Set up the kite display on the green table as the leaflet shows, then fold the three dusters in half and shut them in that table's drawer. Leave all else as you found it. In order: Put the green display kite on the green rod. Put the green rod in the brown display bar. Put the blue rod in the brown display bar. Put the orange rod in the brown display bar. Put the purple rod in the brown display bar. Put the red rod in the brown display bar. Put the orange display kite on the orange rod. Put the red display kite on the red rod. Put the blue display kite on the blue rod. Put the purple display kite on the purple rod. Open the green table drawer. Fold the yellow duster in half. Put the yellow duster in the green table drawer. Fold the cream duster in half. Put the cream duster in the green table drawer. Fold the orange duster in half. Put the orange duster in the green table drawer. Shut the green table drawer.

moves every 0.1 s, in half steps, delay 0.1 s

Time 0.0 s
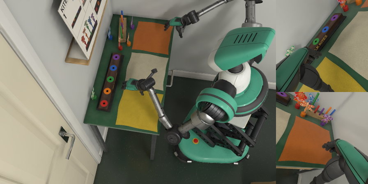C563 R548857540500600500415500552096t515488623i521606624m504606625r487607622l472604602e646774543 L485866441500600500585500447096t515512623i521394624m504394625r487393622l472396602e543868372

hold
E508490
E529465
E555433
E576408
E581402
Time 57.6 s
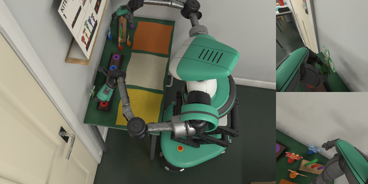C563 R467835544500600500403500523096t515488623i523606624m506606625r490540566l479539560e570812550 L430860424451585518534500594010t514470624i516435625m506455563r490457556l478458551e492819361

L520490452t502481494i502520493
L521490454501502502500t502489497i501512497e511492446
L521490454501502502500e512490448
L518490453499504503500t502487496i503514496e516492446
L518490453501504502500t501489497i502513496e519496446
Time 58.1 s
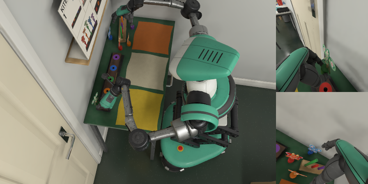C563 R467835544500600500403500523096t515488623i523606624m506606625r490540566l479539560e570812550 L435857412449584520537500593010t515470624i515435625m506455562r490457556l478458551e495818346

L521488454502502503500t501487496i502515495e521496447
L521490454501502502500t501489497i502513496e522496451
L521490454499502503500t501488497e525494449
L518490453501504502500
L520490452501504502500
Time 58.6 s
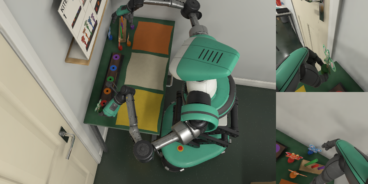C563 R467835544500600500403500523096t515488623i523606624m506606625r490540566l479539560e570812550 L441854400447582523540500592011t515471624i516435625m506455562r490457556l478458551e501817333

L520492452501502502500
L518492453501502502500
L517496452501502502500
L517498452501504502500
L516498450
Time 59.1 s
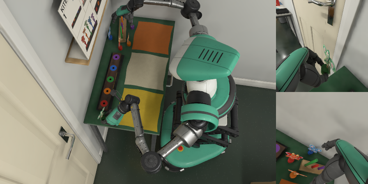C563 R467835544500600500403500523096t515488623i523606624m506606625r490540566l479539560e570812550 L446852387447581525542500591011t515471624i516435625m506455562r490457556l478458551e510816319

L516500450501502502500
L516500450499504503500
L516500453
L516500453500504500500
L516500450
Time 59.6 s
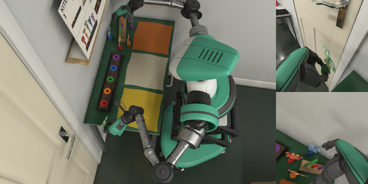C563 R467835544500600500403500523096t515488623i523606624m506606625r490540566l479539560e570812550 L450852374446580527545501589011t515471624i516435625m506455562r490457556l478458551e523815308

L516498450501502502500
L516498453501504502500
L514500461
L510500470501502502500
L505500485
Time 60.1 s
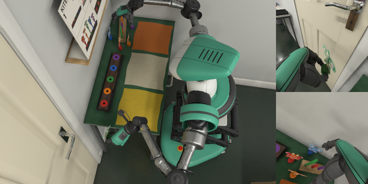C563 R467835544500600500403500523096t515488623i523606624m506606625r490540566l479539560e570812550 L454852362446579529548500588011t515471624i516435625m506455562r490457556l478458551e538812300

hold
hold
hold
R500502500t500505501i500491501m500494500 Lt502487496i501512496
R497504499t500511501i500486501m500489500
R495510503t500511501i501486500m500488500
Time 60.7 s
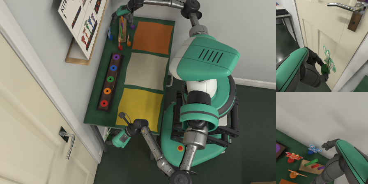C563 R466835544500600500403500523096t515489623i523603625m506605625r490540566l479539560e570812550 L455852360446579529548500588011t515471624i516435625m506455562r490457556l478458551e540812299

R493514504t500512500i501489500m500488500
R493514504t500512500i500488500m500488500
R495512503t500512500i500487500m500488500
R495514503t500513500i500488500m500488500
R493514504t500511500i500493500m500488500
